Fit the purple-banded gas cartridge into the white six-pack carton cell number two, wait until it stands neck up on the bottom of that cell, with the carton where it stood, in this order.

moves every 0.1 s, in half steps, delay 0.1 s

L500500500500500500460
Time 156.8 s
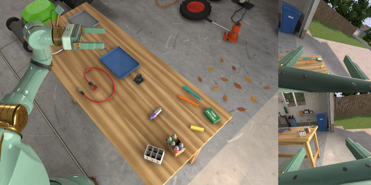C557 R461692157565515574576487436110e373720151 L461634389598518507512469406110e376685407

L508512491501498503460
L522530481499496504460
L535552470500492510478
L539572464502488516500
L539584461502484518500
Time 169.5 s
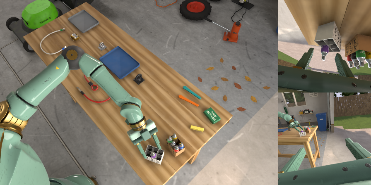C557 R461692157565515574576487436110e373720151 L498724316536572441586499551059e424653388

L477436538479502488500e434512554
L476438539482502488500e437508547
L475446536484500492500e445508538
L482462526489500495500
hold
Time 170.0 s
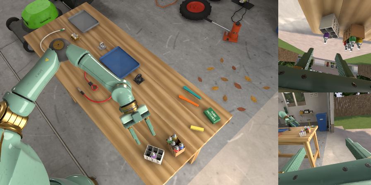C557 R461692157565515574576487436110e373720151 L492709326542558430586499551059e409655399

hold
hold
hold
L499498502
hold
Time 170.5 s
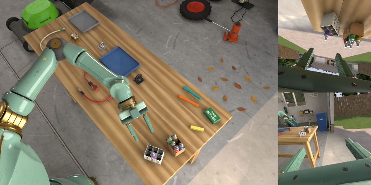C557 R461692157565515574576487436110e373720151 L492708326542557429586499550059e409656399

hold
hold
hold
hold
hold
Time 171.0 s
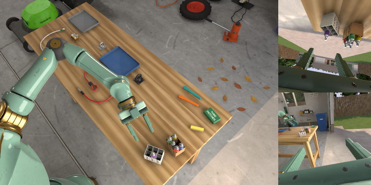C557 R461692157565515574576487436110e373720151 L492708326542557429586499550059e409656399

hold
hold
hold
hold
hold
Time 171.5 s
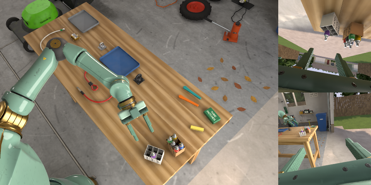C557 R461692157565515574576487436110e373720151 L492708326542557429586499550059e409656399

hold
hold
hold
hold
hold
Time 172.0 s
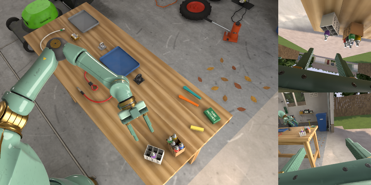C557 R461692157565515574576487436110e373720151 L492708326542557430586499550059e409656399

hold
hold
hold
hold
hold
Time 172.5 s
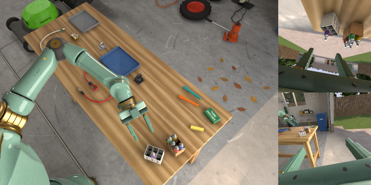C557 R461692157565515574576487436110e373720151 L492708326542557430586499550059e409656399

hold
hold
hold
hold
hold
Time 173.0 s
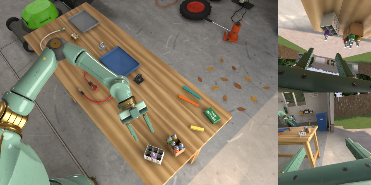C557 R461692157565515574576487436110e373720151 L492708326542557429586499550059e409656399

done
